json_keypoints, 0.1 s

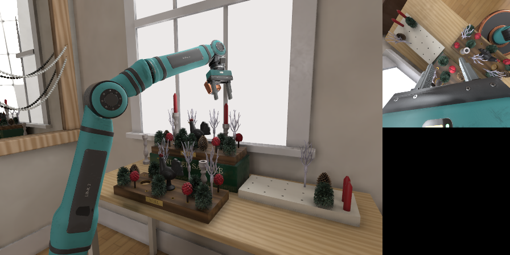R 671 -235 441, -19 -31 -93, -86 51 0, 61. Camera -162 -694 445, 78 60 -15, 61 -79 -2
{"arm": {"points": [693.4, -198.1, 553.0, 705.5, -255.7, 440.9, 636.0, -214.2, 441.3]}}

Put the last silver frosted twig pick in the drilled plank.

{"arm": {"points": [728.6, -242.9, 549.6, 743.7, -308.5, 442.3, 669.7, -275.7, 442.4]}}
